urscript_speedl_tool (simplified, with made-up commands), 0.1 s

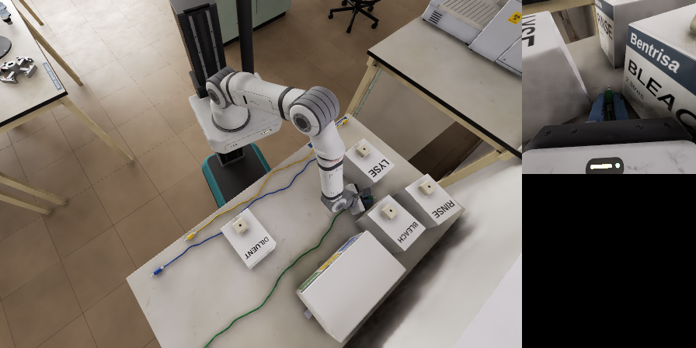R 439 912 310, 82 54 20, 24 0 -97, 15. Base. Camera 927, 0 91 42, 100 0 0

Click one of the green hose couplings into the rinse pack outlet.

speedl(in_tool([0.000, 0.000, 0.000, 0.00, 0.00, 0.00]), a=5)
rq_move(254)
set_base([0.000, 0.000, 0.00])
